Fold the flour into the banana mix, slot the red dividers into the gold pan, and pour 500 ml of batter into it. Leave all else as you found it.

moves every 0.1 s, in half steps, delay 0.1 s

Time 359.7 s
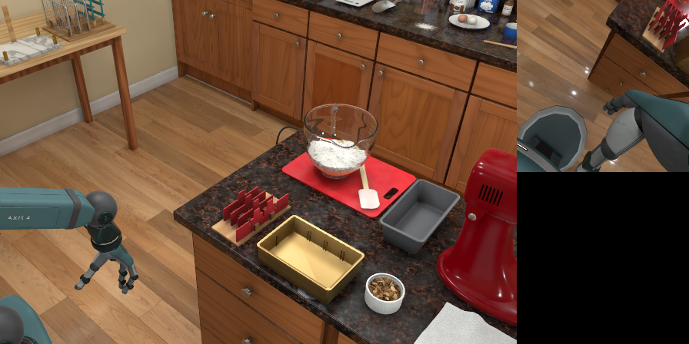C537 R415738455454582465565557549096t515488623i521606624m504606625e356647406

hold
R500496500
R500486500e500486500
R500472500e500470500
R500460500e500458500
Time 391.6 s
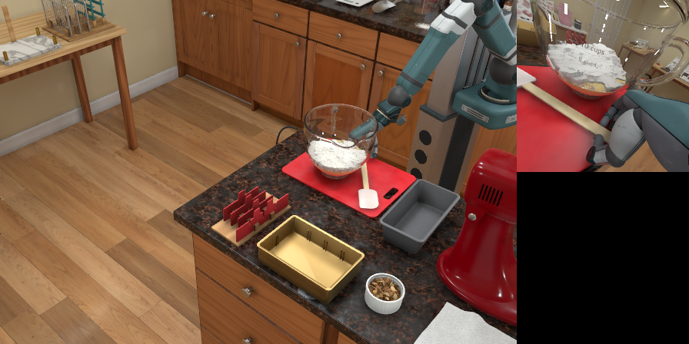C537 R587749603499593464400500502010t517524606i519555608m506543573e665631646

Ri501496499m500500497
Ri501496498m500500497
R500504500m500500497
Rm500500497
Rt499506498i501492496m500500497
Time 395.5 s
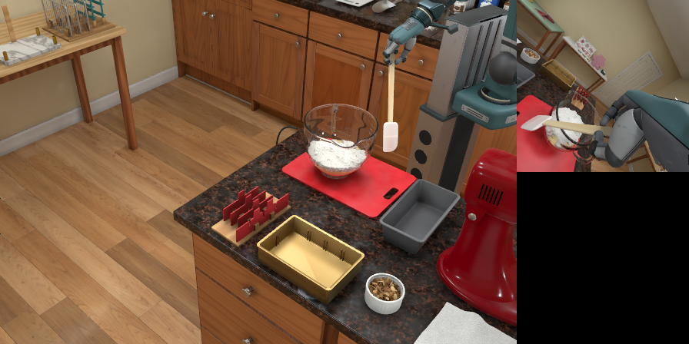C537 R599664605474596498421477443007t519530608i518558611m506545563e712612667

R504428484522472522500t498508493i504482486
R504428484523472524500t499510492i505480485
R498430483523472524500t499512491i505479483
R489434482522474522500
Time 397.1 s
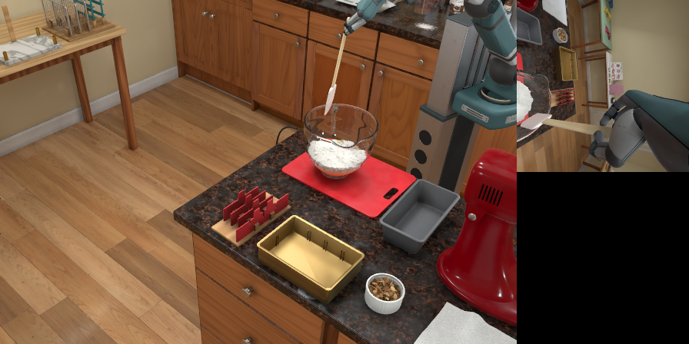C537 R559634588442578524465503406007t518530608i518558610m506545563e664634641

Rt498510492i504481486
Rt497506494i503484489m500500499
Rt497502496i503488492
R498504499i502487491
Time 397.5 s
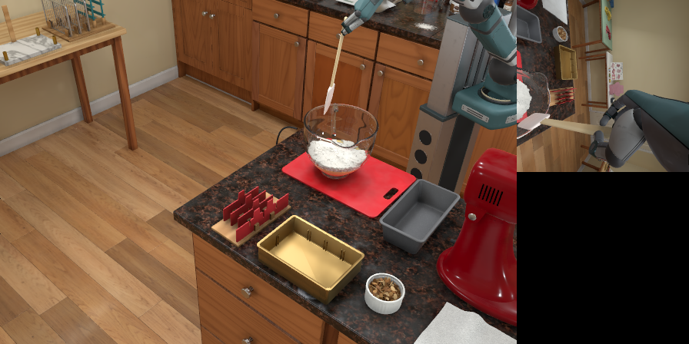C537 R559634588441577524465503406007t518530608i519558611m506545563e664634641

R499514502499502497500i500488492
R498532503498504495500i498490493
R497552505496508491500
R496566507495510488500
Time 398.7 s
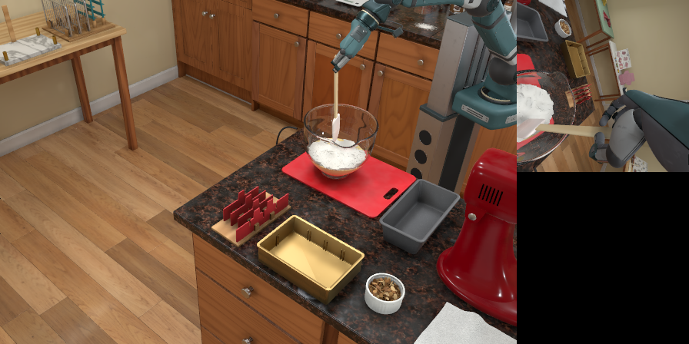C537 R557664592459587527452504412008t516528607i519557610m506545563e667630644

R493528512495508497500
R493528512495508497500
R491528511496510495500
R490526513495512493500
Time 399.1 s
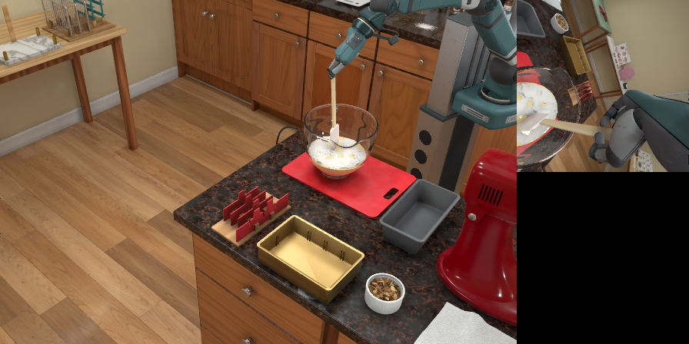C537 R556670594463589526447502416008t517528608i518557609m506545563e667630645

R488524514493514492500
R488520516493514492500
R488520516493516492500
R488520516493516492500
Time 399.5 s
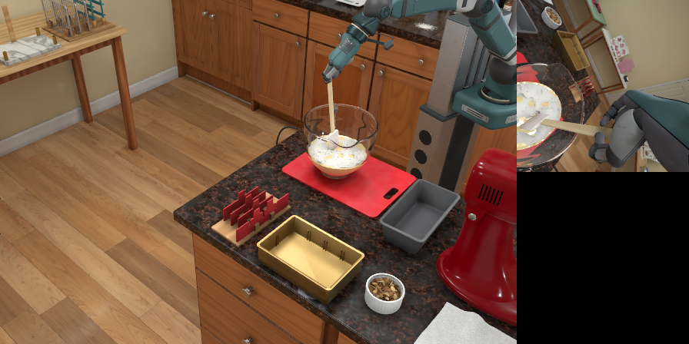C537 R554676597472593525438502422008t517528608i518557609m506545563e664633645

R487520518493516492500
R487520518493516492500
R488520516494516490500
R488520516494516490500
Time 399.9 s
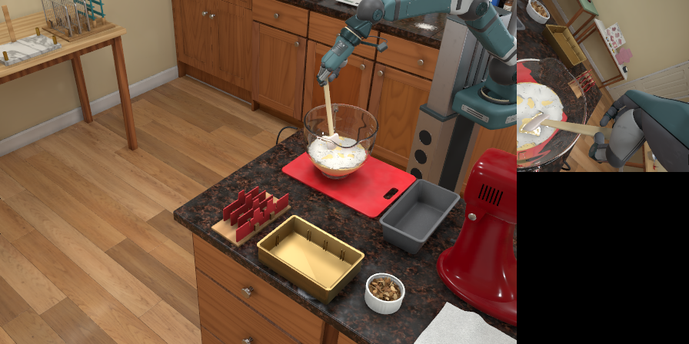C537 R551680601481595523429502429008t517528608i518557609m506545563e660635646

R486518517493518492500
R488516516493516492500
R489514515494516490500
R489514515495516488500
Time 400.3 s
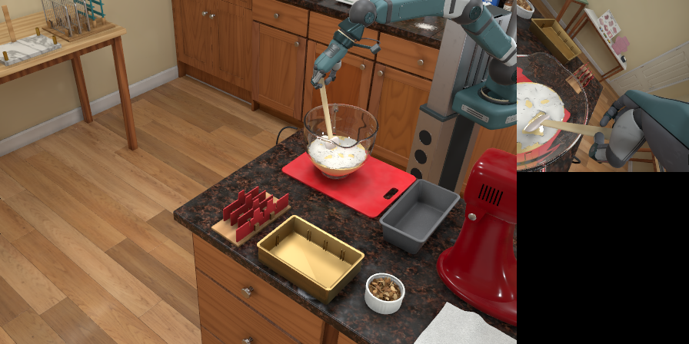C537 R549684603489597520422504437008t517528608i518557609m506545563e658638646

R488514516497514489500
R489514515497514489500t500505496
R489516515497516489500t500507495i503487492
R490518513497516489500t500509494i503485491
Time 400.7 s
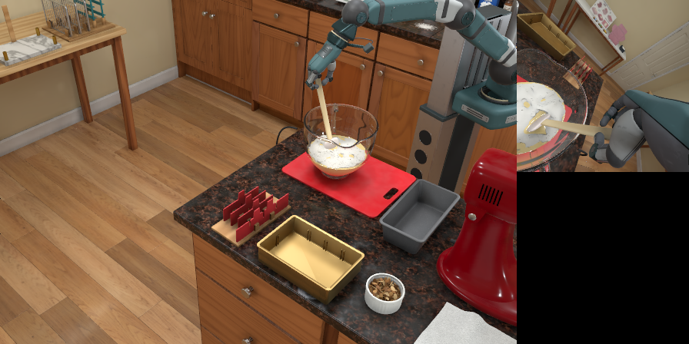C537 R548686607499598518416509446008t516528608i518557609m506545563e653642646

R490518513497516489500t501511493i504484489
R491518511497514489500t502512492i504482488
R491518511498512492500t502514490i504480486
R495514509498508495500i504481487
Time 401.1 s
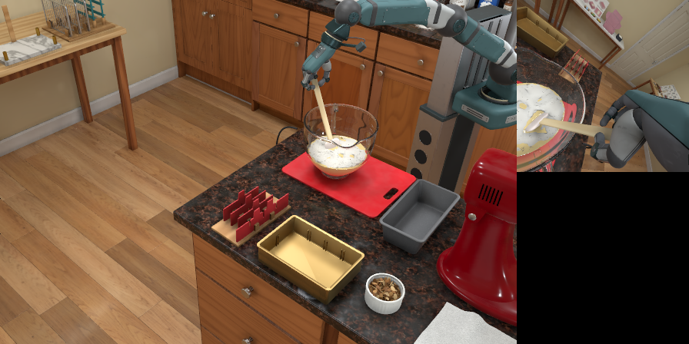C537 R546688610509599514411514456007t515529609i518557609m506545563e648649646

hold
R501506498
hold
hold
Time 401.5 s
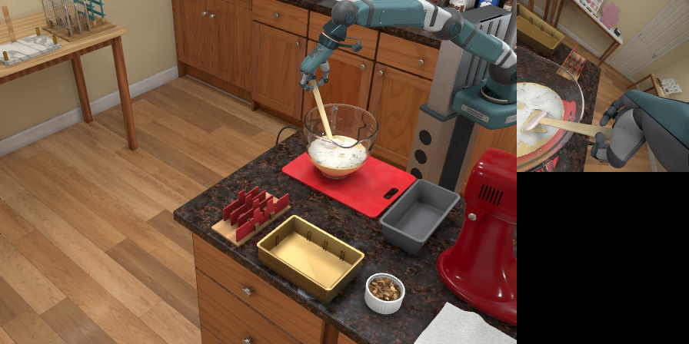C537 R545689611511599513410515458007t515529609i519557609m506545563e647650646

hold
hold
Rt502510493i502486492
Rt501503498i501496498
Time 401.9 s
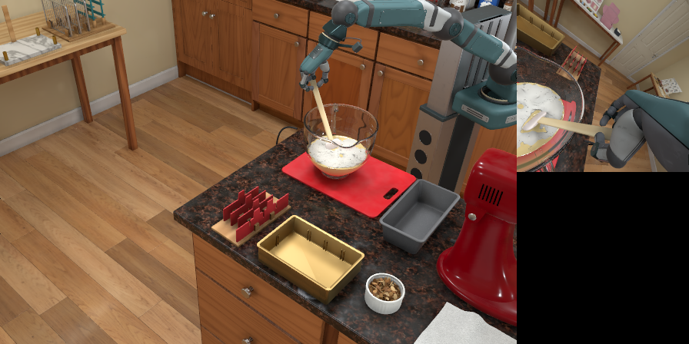C537 R545689611511599513410515458007t515529609i519557609m506545563e647650646

Rt500499500i500501500
Rt499496501i499504500
Rt499493501i499507500
Rt500491499i498513499m500499505
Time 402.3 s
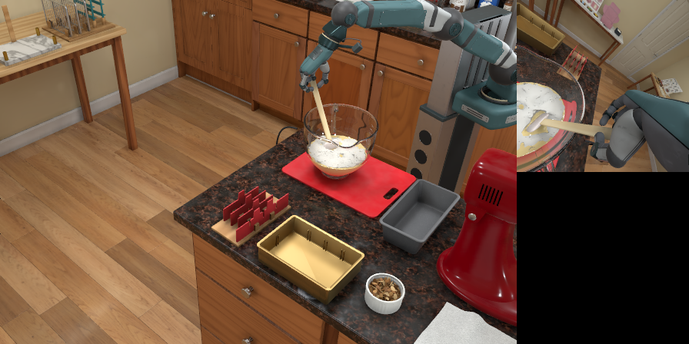C537 R545690610511599513410515458010t515527609i519559609m506545563e647650646

Rt501497498i498510498m500499506
Rt502501497m500500506
Ri499501499m500500506
Rm500499505
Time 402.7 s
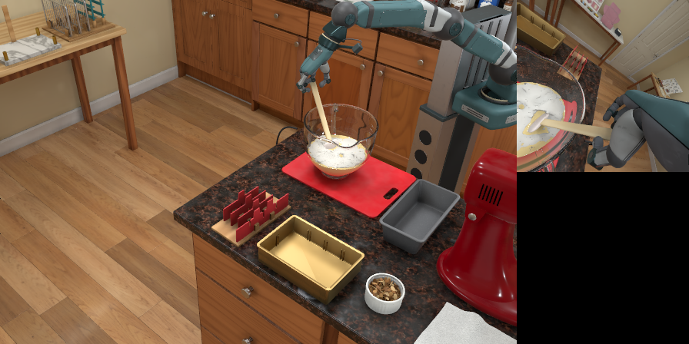C537 R545690610511599513410515458020t516522608i517570608m506544568e647650646

Rm500499504
hold
Rm500500501
Rm500500501
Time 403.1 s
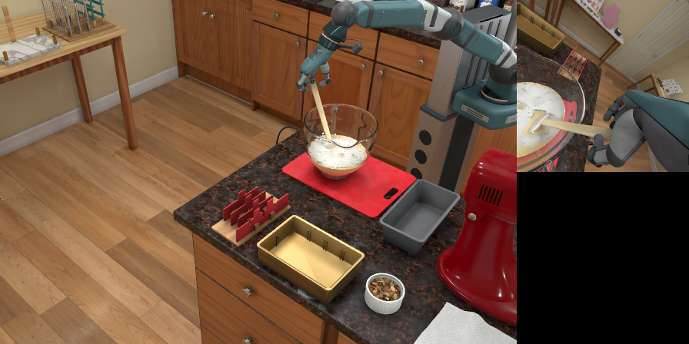C537 R545690610511599513410515458018t517524607i517570607m506543573e647650646

hold
hold
Rm500500501
hold
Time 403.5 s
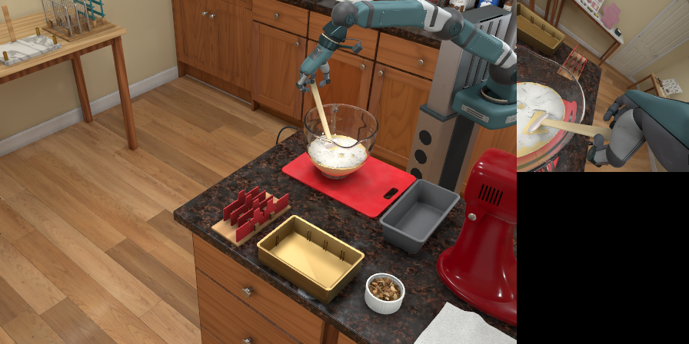C537 R545690610511599513410515458017t517524606i517570607m506543574e647650646

hold
hold
hold
hold
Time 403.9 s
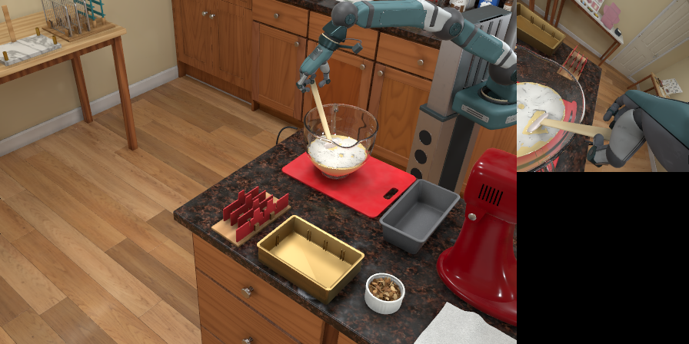C537 R545690610511599513410515458017t517524606i517570607m506543574e647650646

hold
hold
hold
hold
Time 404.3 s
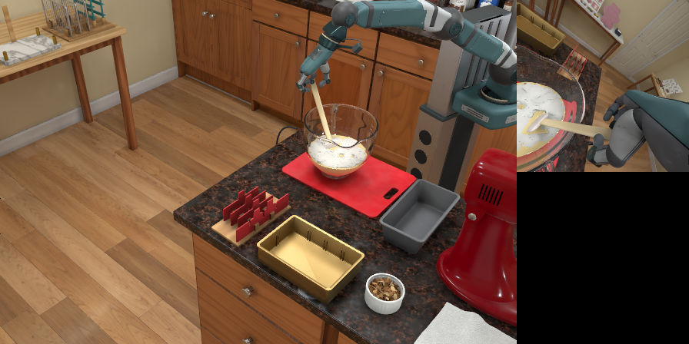C537 R545690610511599513410515458017t517524606i517570607m506543574e647650646

Rm500501500
hold
hold
hold
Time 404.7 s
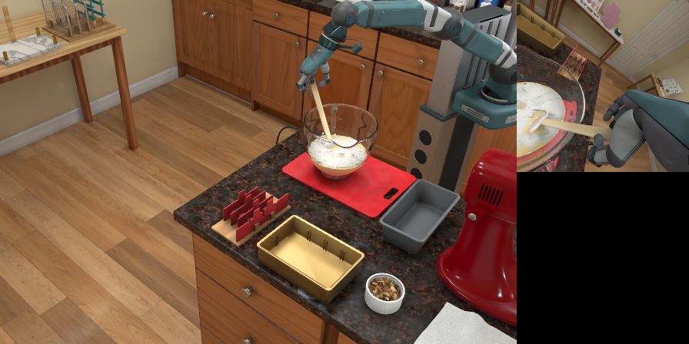C537 R545690610511599513410515458018t517524606i517570607m506544574e647650646

hold
hold
hold
Rm500499500
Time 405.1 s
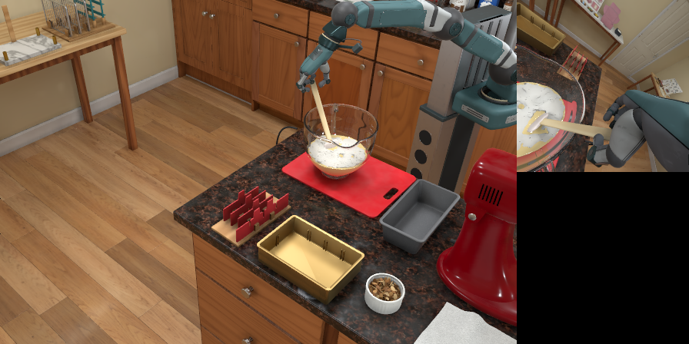C537 R545690610511599513410515458018t517524606i517570607m506544574e647650646

hold
hold
hold
hold
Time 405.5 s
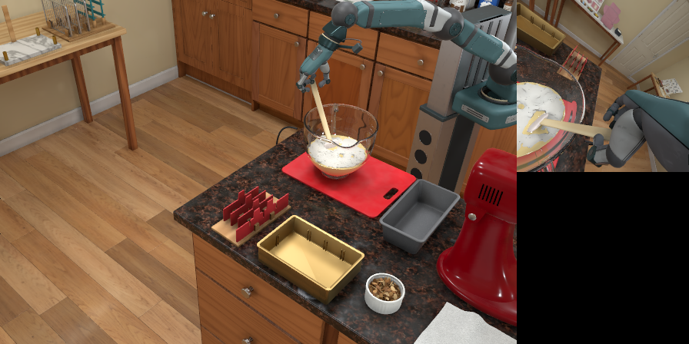C537 R545690610511599513410515458017t517524606i517570607m506543574e647650646

hold
hold
hold
hold
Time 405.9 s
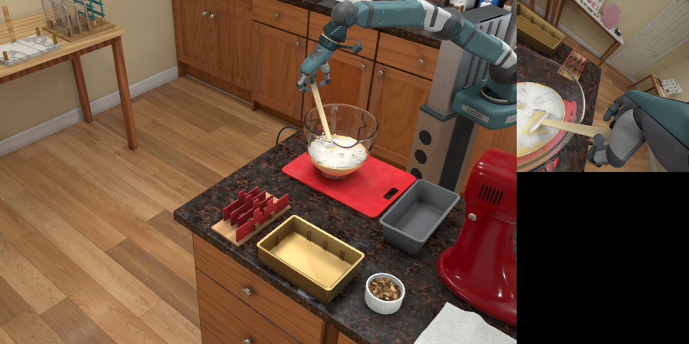C537 R545690610511599513410515458017t517524606i517570607m506543574e647650646

hold
hold
Rm500501500
hold
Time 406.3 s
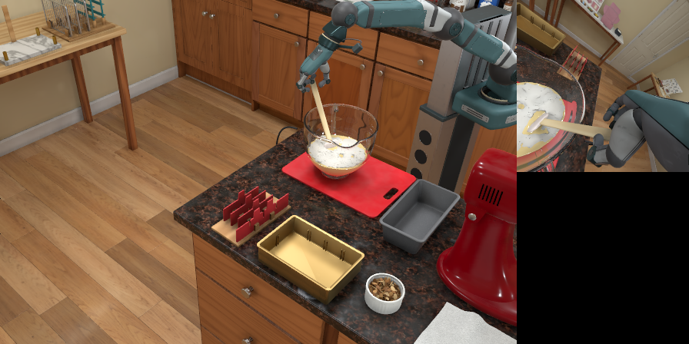C537 R545690610511599513410515458017t517524606i517570607m506543574e647650646

R495492497499498502500
R491482492500496504500
R486474488501492510500
R483470486501488514500m500499500
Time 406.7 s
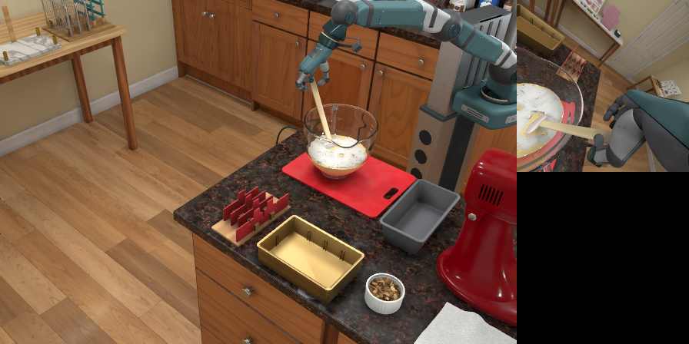C537 R544688610509599513411514457018t517524606i517570607m506544574e646652646

R486478488505482516500
R498496492509476517500
R506508494514472517500
R511512497514470515500
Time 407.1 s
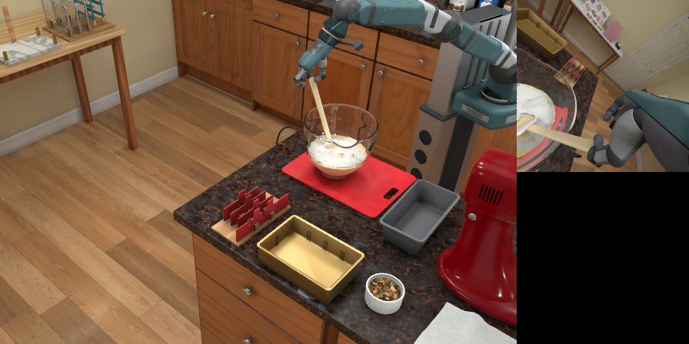C537 R541684607496598517416506446017t517524606i517570607m506543574e648650645

R509514496515472513500
R509516496515472513500
R509514496516472516500
R511514497516472516500
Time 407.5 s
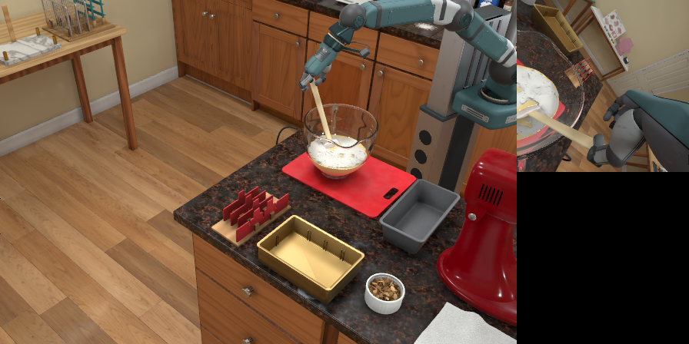C537 R543687607482595526428505431017t517524606i517570607m506543574e653642646

R509514496516472516500
R509516496516472516500
R508514498515476513500
R507510499512482511500
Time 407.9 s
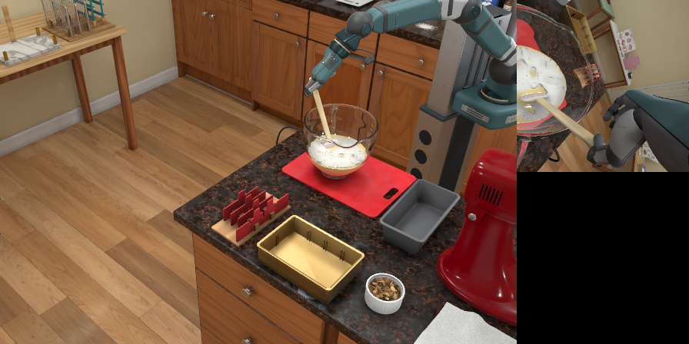C537 R544691606463587532445508417017t517524606i517570607m506543574e659636647

R504506497508490507500
R501502498503496502500
hold
hold
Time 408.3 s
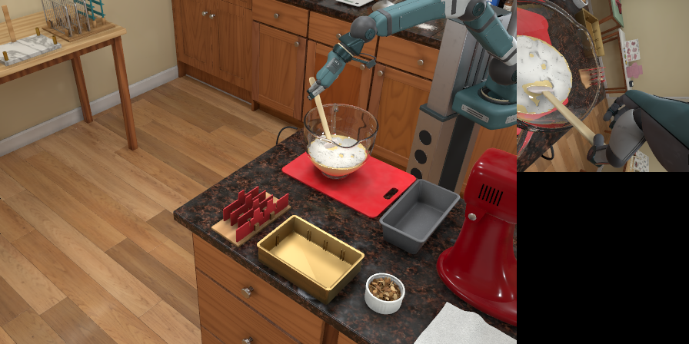C537 R544691606457584534450510414017t517524606i517570607m506543574e660635647

hold
hold
Rt502501500i500502501
Rt521511503i499515507m500500511
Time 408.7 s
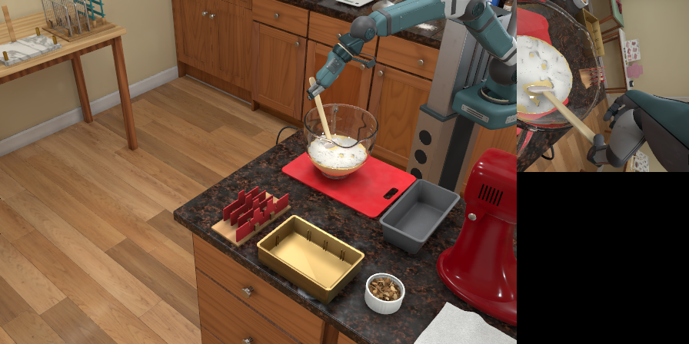C537 R544691606458584534450510414017t517524606i517570607m506543574e660635647

Rt541530498i500539509m498520540
Rt547548486i505560497m497570549
Rt530559471i507557484m498603521
Rt500557466i508532484m500588493
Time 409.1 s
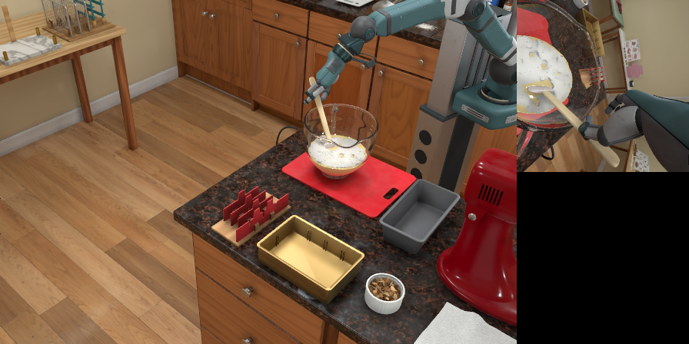C537 R544691606458584534450510414021t555548607i517607617m504560614e660635647

Rt491536476i506510492m501546480
Rt491516488i504501499
Rt496503499i501489507m501496503
Rt501498503i499466512m501473512
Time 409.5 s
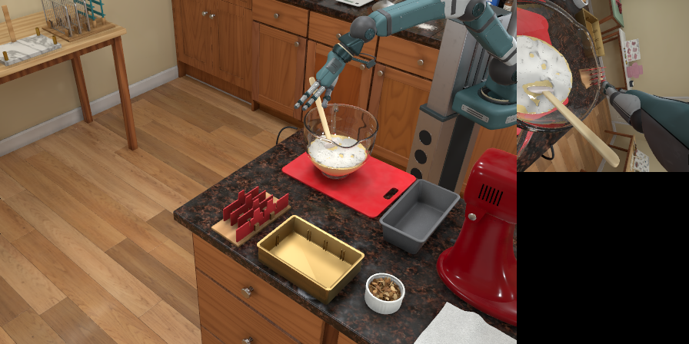C537 R544691606458584534450510414026t560602574i526639602m504648608e660635647

Rt504495504i498452507m501450509
Rt503495505i498455496m500446498
Rt504496502i499475493m500465493
hold
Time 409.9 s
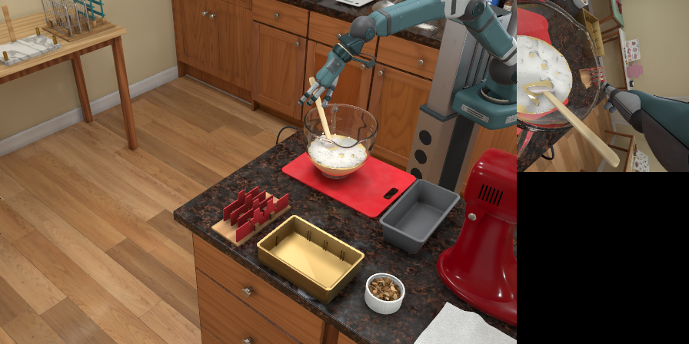C537 R544691606458584534450510414000t563598578i524592611m505601618e660635647

Rt501498501i500497498m500495497
Ri500498498
hold
Rm500499500
